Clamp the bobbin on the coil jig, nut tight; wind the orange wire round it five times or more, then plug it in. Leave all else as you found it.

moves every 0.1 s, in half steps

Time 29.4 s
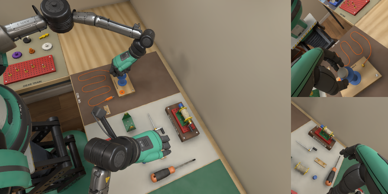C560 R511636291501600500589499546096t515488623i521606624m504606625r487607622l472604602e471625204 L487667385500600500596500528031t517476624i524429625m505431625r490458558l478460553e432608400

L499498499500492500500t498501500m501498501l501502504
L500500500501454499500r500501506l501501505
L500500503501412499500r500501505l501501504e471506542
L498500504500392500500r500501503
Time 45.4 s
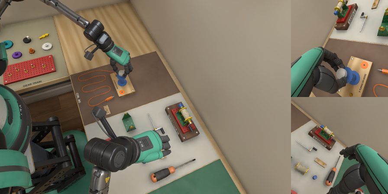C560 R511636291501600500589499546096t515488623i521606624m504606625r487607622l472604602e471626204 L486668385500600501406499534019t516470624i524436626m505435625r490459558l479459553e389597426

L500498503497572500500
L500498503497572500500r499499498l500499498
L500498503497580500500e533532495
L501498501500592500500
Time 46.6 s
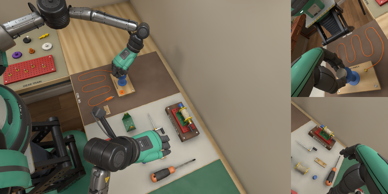C560 R511636291501600500589499546096t515488623i521606624m504606625r487607622l472604602e471626204 L486668386501600500584500554020t515470624i524435626m505434626r490457556l478458551e427609405

L503496500501586501500t500501500i500499500m500499500
L503496500501542501500t500502500i500499500m500499500
Lt499502500i500499500m500499500
Lt500503500i500499499m500498499
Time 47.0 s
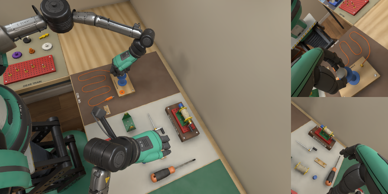C560 R511636291501600500589499546096t515488623i521606624m504606625r487607622l472604602e471626204 L487668386500600500596500528025t515472624i524432626m505432626r490457556l478458551e432608400

Lt500505500i499496499m500496499r500502503l500501503
Lm501497499r500502506
L499498499500498500500i499498500r500502506l501502506
L499500499500464500500m501500500r500500502l500501503
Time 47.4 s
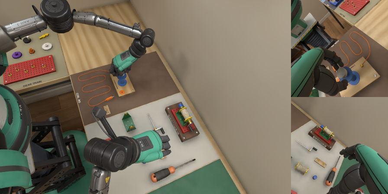C560 R511636291501600500589499546096t515488623i521606624m504606625r487607622l472604602e471626204 L487668385500600500595500532033t515476624i523429625m506428625r490460562l479460556e432608400

L500502500500418500500i500501500m500501500r500500502l500500503e472504535
L498502504500394500500r500499503l500500502
L497498503500388500500
L496498501500388500500r500500502e421496573
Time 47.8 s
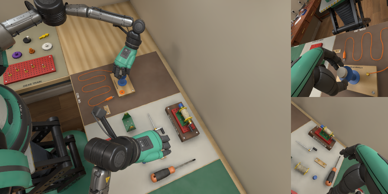C560 R511636291500600500589499546096t515488623i521606624m504606625r487607622l472604602e471626204 L487668386500600501546499589032t515476624i523430625m506429625r490459565l478460558e422610410

L497498500500388500500l501500501
L497500500500388500500r500501501e403488562
L497498500499388499500
L496498498499388499500l500501501e404478543
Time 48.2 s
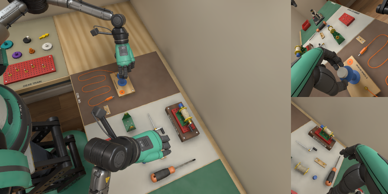C560 R511636291501600501589499546096t515488623i521606624m504606625r487607622l472604602e471626204 L486668386499600501465499594032t515476624i523430625m506429625r490460566l479460559e403607423

L496500498500388500500e422458527
L497498497500402500500
L499496496500418497500
L497500497500428497500e482452495
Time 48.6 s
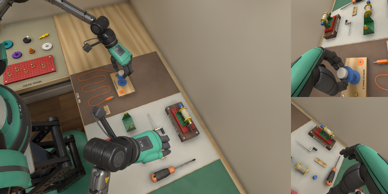C560 R511636291500600500589499546096t515488623i521606624m504606625r487607622l472604602e471626204 L486668386500600501413499550032t515476624i523430625m506429625r490460566l479461560e391598426

L499500499500432500500e490462495
L497500497500432500500e499492499
L499502496500432500500e503520506
Re501500501 L501496499500426500500e513524502
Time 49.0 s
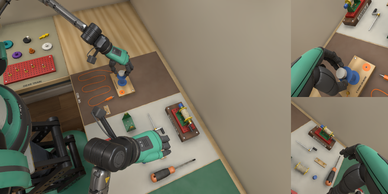C560 R511636291501600500589499546096t515488623i521606624m504606625r487607622l472604602e471626204 L485668385499600500400499501032t515476624i523430625m506429625r490460566l479461560e389595426

L500498500501414501500
L501498499503402500500
L503498497503394500500e578488468
L503500497503390500500
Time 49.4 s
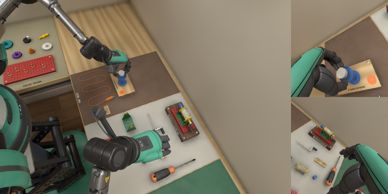C560 R511636291501600500589499546096t515488623i521606624m504606625r487607622l472604602e471625204 L486668385500600499425500434032t515476624i523430625m506429625r490460566l479461560e401596422

L501500499503388500500e594500449
L500502497501388501500t500499500i500503500m500503500
L501498499503388503500t500498500i500501500m500501500e581514441
L503496497503388503500t500492499i500504499m500503499r500500498l500499498e573510438
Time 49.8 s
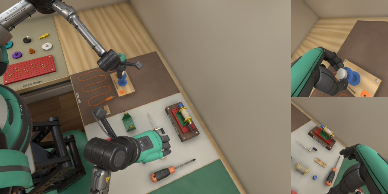C560 R511636291501600500589499546096t515488623i521606624m504606625r487607622l472604602e471626204 L486668385501600500499500400029t516475624i523431625m506431625r490460566l479461559e419598412

L500498497501388501500t499497500i500504500m500504500r500500501l501500500e561514443
L500502497501410501500t499498501r500500501l500500501
L501500499500490500500t500502501i500499501m500499501
L499500499499570501500t501494499i499502499m500502499r500500499l500500499e472476525
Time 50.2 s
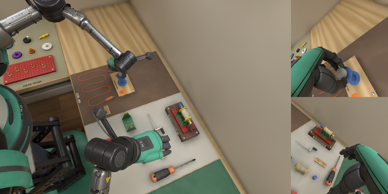C560 R511636291500600500589499546096t515488623i521606624m504606625r487607622l472604602e471626204 L487668385500600500532500405025t515472624i524433626m506432626r490460566l478461560e427601404

L497498500499606501500t502486496i499507498m500507497r500500497l501500497
L497498500500612500500t502482494i499509497m500509496
L496500501499612499500t500483494r500500497l501499497e425480557
L496500501497612500500t499482494i499510497m500510497r500500497
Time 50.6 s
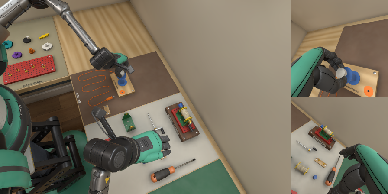C560 R511636291500600501589499546096t515488623i521606624m504606625r487607622l472604602e471626204 L486668384500600500452500412020t517469623i523435625m506434624r490460563l479460556e414595414

L497498503497612500500i499509498r500500497l500500498e409500554
L497498503499612499500r500500497l500500498
L497498503499606499500m500509497r500500497l500500498e414510539
L497500503497600500500
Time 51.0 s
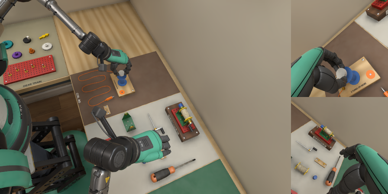C560 R511636291501600501589499546096t515488623i521606624m504606625r487607622l472604602e471626204 L486668385499600501403499474020t517469624i524435625m506434625r490460559l479460554e396596424

L500500503497588500500t499482494r500499498l500499498
L500500503497578500500e471502510
L500500503499574499500
L501498504499572499500t499482494r500499499l500499499
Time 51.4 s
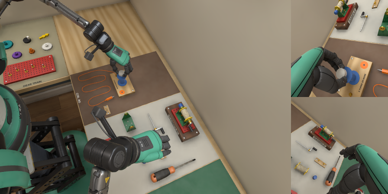C560 R511636291501600500589499546096t515488623i521606624m504606625r487607622l472604602e471625204 L485668385499600501405499533019t516469624i524436625m506434625r490459557l478459552e389597426

L501498504497570500500e507520502
L501498504497572500500
L503498503497580500500r499499499
L504498504497592500500e550534487
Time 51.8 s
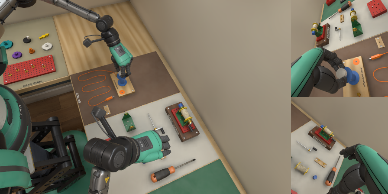C560 R511636291501600500589499546096t515488623i521606624m504606625r487607622l472604602e471626204 L485668385499600501438499579019t516469624i524436625m506434625r490458556l478458551e392603426

L504498504497602500500
L504498502497608500500
L504498502497610500500e596516452
L506498500497612500500
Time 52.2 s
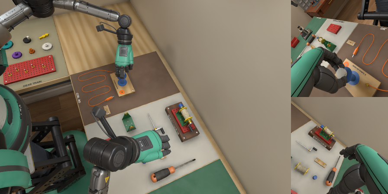C560 R511636291501600500589499546096t515488623i521606624m504606625r487607622l472604602e471626204 L486668386500600500514500599019t516469624i524435625m506434625r490458556l478458551e409609420

L506496500500612500500
L504496499500612500500e585500427
L504496499500612500500t498490497i499505498m500505498
L504496499500612500500t500499500i500501500m500501500e556490434
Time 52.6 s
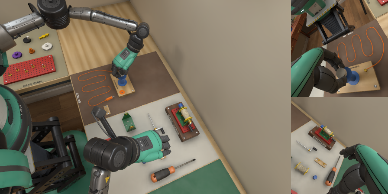C560 R511636291501600500589499546096t515488623i521606624m504606625r487607622l472604602e471626204 L486668386501600500583500556020t516469624i524434625m506433625r490458556l478458551e427610406

L503496497501590501500t500501500i500499500m500499500
L501496499501548501500t500502500i500499500
Lt500502500i500499500m500499500
Lt500503500i500498500m500498500
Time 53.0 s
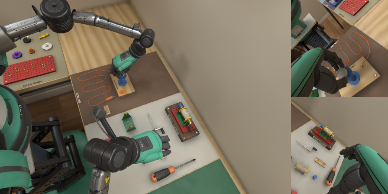C560 R511636291501600500589499546096t515488623i521606624m504606625r487607622l472604602e471626204 L487668386500600500596500528025t516471624i524432626m506432626r490458556l478458551e432608400

Lt500503500i500498500m500497500
Lm500497499
L500500500500494500500
L500500500500458500500t499502500m500501500r500500503l501502502
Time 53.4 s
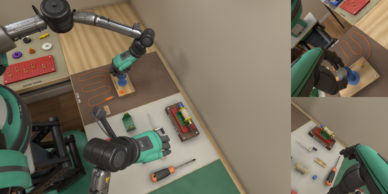C560 R511636291501600500589499546096t515488623i521606624m504606625r487607622l472604602e471626204 L487668386500600500594500533030t516474624i524430626m506428625r490458556l478458551e432608400

L500500500500416500500r500501504l500501503e470506538
L497500503500394500500t499502501r501503504l500502506
L497500503500388500500r500502504e434500570
L496500501500388500500t500501500l501501503
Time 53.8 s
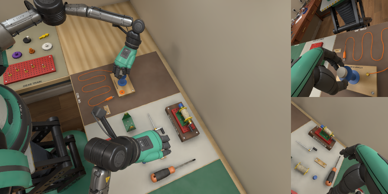C560 R511636291501600500589499546096t515488623i521606624m504606625r487607622l472604602e471626204 L487668386500600501544499590031t515476625i524430626m506430625r490461562l478461557e422609410

L497498500500388500500i499500500r500500502e407494570
L497498500499388499500r500500502l501500501
L497498500499388499500e402482553
L496500498500388500500l500500501
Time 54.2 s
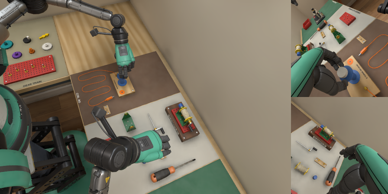C560 R511636291500600500589499546096t515488623i521606624m504606625r487607622l472604602e471626204 L486668386499600501463499593032t515477624i523430626m506430625r490461564l479461558e403607423

L497498497500388500500r500499501e422462527
L497498497500402497500m500499500r500499501e443452514
L497498497500420497500r500499501
L497498497499430499500r500500501
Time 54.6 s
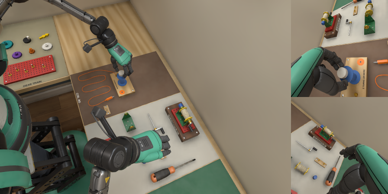C560 R511636291501600500589499546096t515488623i521606624m504606625r487607622l472604602e471626204 L486668386499600501413499549032t515477624i523430626m506429625r490460565l478461559e390598426

L497500497500432500500l500500501
L497500497500432500500e497492500
Re499500499 L500500497500432500500e503522503
L501500499500426500500e514528501
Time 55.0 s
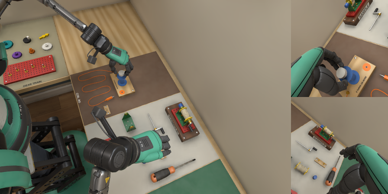C560 R511636291501600500589499546096t515488623i521606624m504606625r487607622l472604602e471626204 L485668385499600500400499500032t515477624i523430626m506429625r490460566l478461560e389597426

L501498499503412500500
L501498499503400500500
L503500497503394500500e583492466
L503500497503390500500
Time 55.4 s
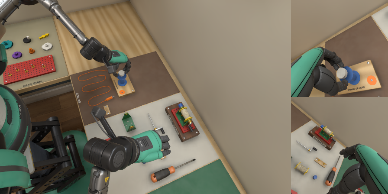C560 R510636291501600500589499546096t515488623i521606624m504606625r487607622l472604602e471626204 L486668385500600500427500432032t515477624i523430626m506429625r490460566l478461560e401598422

L501498499501388501500e594494446
L501498499501388501500t500498500i500502500m500503500
L500498497503388503500t500495499i500504499m500503499l501500499
L499502496503388503500t500501500i500501500m500501500l501500500e573510438
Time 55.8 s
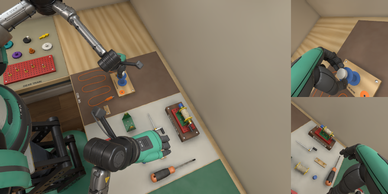C560 R511636291501600500589499546096t515488623i521606624m504606625r487607622l472604602e471626204 L486668385501600500501500400027t515474624i523433625m506432625r490460566l479461559e419599412

L500500497501388501500t500497500i500505500m500504500e560504441
L501498499501402501500
L501498499500444503500i500505500m500505500
L499500499499494501500t499497501i500499500m500499500
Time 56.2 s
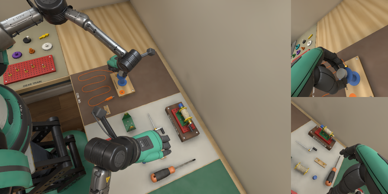C560 R511636291501600500589499546096t515488623i521606624m504606625r487607622l472604602e471626204 L487668385500600500554500416023t516472624i524435626m506434626r490460566l479461560e429602403

L497500497499548499500e484478515
L497500497499586499500t500498499i500504499m500503499
L499498499500600500500t501486495i499511497m500509497r500500498l500500498
L497500500499602501500t502476491i498517495m500515495r500500497e446476545
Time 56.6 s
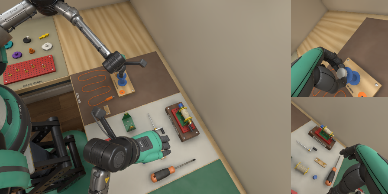C560 R510636291501600500589499546096t515488623i521606624m504606625r487607622l472604602e471626204 L486668385500600500495500400020t515470624i524435626m506434625r490460565l479461559e422597408

L497500500499602501500t503472489i497517494m500515494r500500497l501500497
L497500500499600499500i497517495m499515494r500500497
L497500500499600499500t503472488r500500497l501499497e419492551
L497500500497600500500r500500497
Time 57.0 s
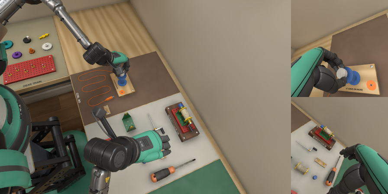C560 R511636291501600501589499546096t515488623i521606624m504606625r487607622l472604602e471626204 L486668385500600500428500431018t515469624i524436626m505436625r490460561l479460555e407594419

L499500501497600500500i497517494r500500497l500500498
L499500501497598500500r500499497l500500498e426512534
L499500501497592500500
L499500501497584500500
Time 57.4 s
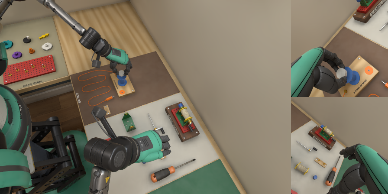C560 R511636291501600500589499546096t515488623i521606624m504606625r487607622l472604602e471626204 L486668385500600500400500495018t515469624i524436626m505436625r490459558l479460553e392596425

L500498503499556499500t502473489r499499498l500499499
hold
hold
Lt502474490i498516494m501513495r500498499l500499499
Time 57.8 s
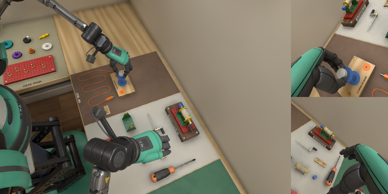C560 R511636291501600500589499546096t515488623i521606624m504606625r487607622l472604602e471626204 L486668385500600500401500512018t515469624i524436626m505436625r490459556l478459552e389597426

Lt501481494i498512496m501509497
Lm500509496
L500500500501512501500e503494500
L499500501501538501500t502477492i498513496m500511496
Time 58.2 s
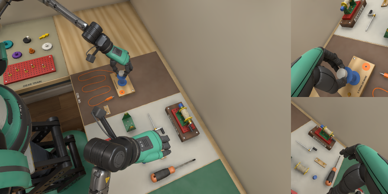C560 R511636291501600500589499546096t515488623i521606624m504606625r487607622l472604602e471626204 L486668385500600501402500519019t515470624i524437626m506436625r490457556l478458551e389597426

L499498501500560500500t502474490i498515495m500512495
L500498503497570500500t502471488i497516494m500513494e504536504
L500498503497574500500m499514494
L500498503499560499500
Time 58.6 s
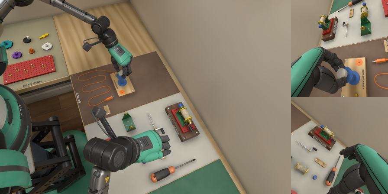C560 R511636291501600500589499546096t515488623i521606624m504606625r487607622l472604602e471626204 L486668385500600500424500564018t515469624i524436626m506436625r490457556l478458551e390603427

L501498501499530499500t502472489i498517494
hold
hold
L501498501500536500500
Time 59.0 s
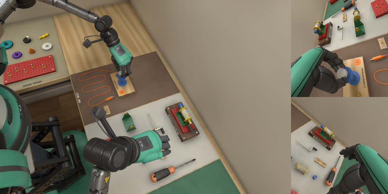C560 R510636291501600500589499546096t515488623i521606624m504606625r487607622l472604602e471626204 L486668385500600500431500572018t515469624i525437626m505436625r490457556l478458551e391605427

L501498501500572500500
L503498503500586500500
L503498503500582500500e567514473
L501498501499552501500
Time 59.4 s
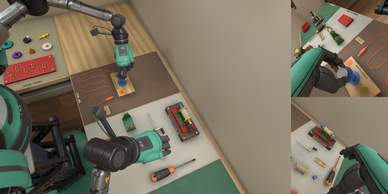C560 R511636291501600500589499546096t515488623i521606624m504606625r487607622l472604602e471626204 L486668386500600500482500598018t518469624i525436626m505437625r490457556l478458551e403609423

L501498501499520501500
hold
Lt498473488i496518493
L500498500500506500500
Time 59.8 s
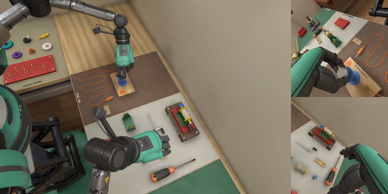C560 R511636291501600500589499546096t515488623i521606624m504606625r487607622l472604602e471626204 L486668386500600500486500599018t518469624i524435626m505437625r490457556l478458551e405610422

L501498501501536499500t497473489i496519493
L501498501501570499500
L501496501500586500500e572500452
L501496501500582500500t495474489
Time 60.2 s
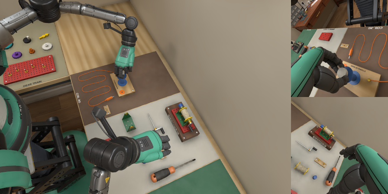C560 R511636291501600500589499546096t515488623i521606624m504606625r487607622l472604602e471626204 L487668386500600500534500594017t522468624i523434626m504438625r490457556l478458551e415611416

L501496501500554500500t492474490m501511495
hold
Lt490474490
L498498504501502501500
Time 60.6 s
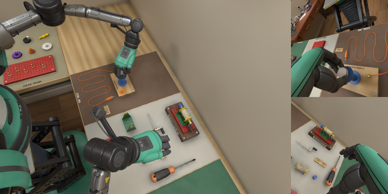C560 R511636291501600500589499546096t515488623i521606624m504606625r487607622l472604602e471626204 L487668385501600499549500587017t521468624i523434626m505438625r490457556l478458551e421611412

Lt489474489
hold
L500498503500508500500
L500498503501544499500t489474489m501511495
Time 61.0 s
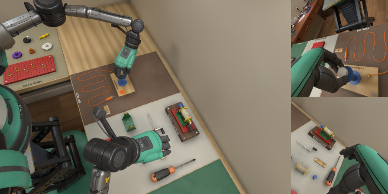C560 R511636291501600500589499546096t515488623i521606624m504606625r487607622l472604602e471626204 L487668385501600499554500584018t519468624i523434626m505438625r490457556l478458551e421611411

L500498503501576499500e548492452
L500496503501560501500
L497496505t498477490i498523492
Lt513487495i498519494m500508496
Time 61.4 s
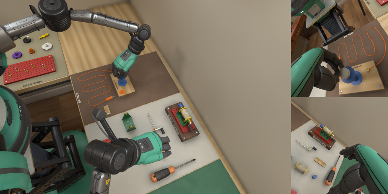C560 R511636290501600501589499546096t515488623i521606624m504606625r487607622l472604602e471626204 L487668384500600499578500562000t505451617i523436626m506442623r490457556l478458551e428611404

Lt512492498i498520494m500509496
L502500511t511495500i498518495m500508497
L500498503t510497500i498516495
L499492496t510500501i498514495m499506498
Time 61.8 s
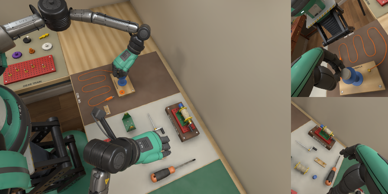C560 R511636290501600501589499546096t515488623i521606624m504606625r487607622l472604602e471626204 L487667383500600500578500562000t507453618i524438626m507443624r490457556l478458551e428610404

L499476496501492501500t509503503i499510497m499503499r500501502l500501501
L501458499501482501500t507509504i500504498m499498500r500501504l501502505
L501456501500474500500t504516505i501492501m500492502r500503507
L499466501500470500500t501515503i501490501r500502507l501501506
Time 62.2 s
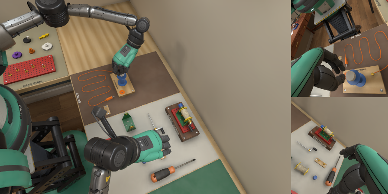C560 R511636291501600500589499546096t515488623i521606624m504606625r487607622l472604602e471626205 L487660383500600500569500573011t515465624i524440625m506438625r490460562l479460556e426608406

L499482501500480500500i500493501r500501505
Lm500498500r500500502l500501502
Lr500500502l500500501
Ll500500501
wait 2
Lt500501501i500498501m500501500
